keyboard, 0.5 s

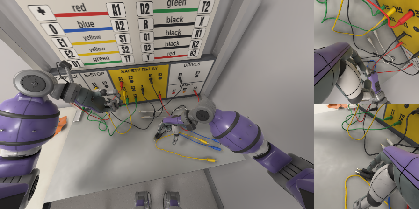R 45 489 188, -19 89 -42, -73 16 66, 51, tips 15 2 124, 15 91 125, 6 44 74, -10 40 66. L -131 300 261, 99 7 12, 7 -100 -5, 11, tips 17 -28 107, 17 -66 108, 7 -43 74, -10 -40 66. Base. Head 0 52. Camera 1362, 0 79 62, 100 0 0

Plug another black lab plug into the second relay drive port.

R> f8 x1
